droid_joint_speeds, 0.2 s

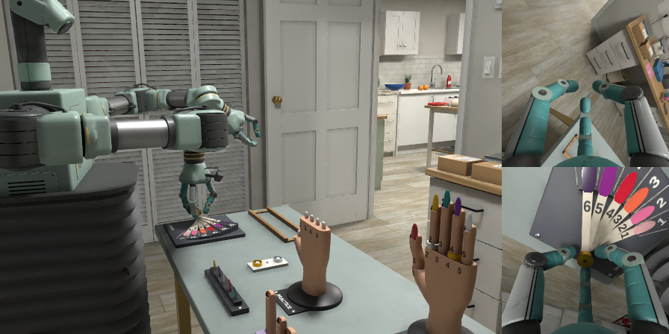R joints 88 -14 -98 84 -122 100 55, 378 182 807, 0 0 -100, -97 -24 0, 34, tips 0 -25 147, 22 12 146, -22 13 146. L joints 99 67 -97 108 -157 83 37, 610 447 971, 71 28 -65, 66 7 75, 26, tips 0 21 146, 18 -11 147, -18 -11 147. Torso joints 273. Base. Camera 295 -1040 1201, 20 96 -21, 98 -21 -3

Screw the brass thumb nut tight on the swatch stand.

[0.19, -0.03, -0.22, 0.00, 0.35, -0.33, -2.04, 0.76, 0.000, 0.000, 0.000, 0.000, 0.000, 0.000, 0.000, 0.000, 0.000, 0.00, 0.00, 0.00, 0.00, 0.00, 0.00, 0.00, 0.82, 0.000, 0.000, 0.000, 0.000, 0.000, 0.000, 0.000, 0.000, 0.000, 0.000, 0.000, 0.000, 0.00]
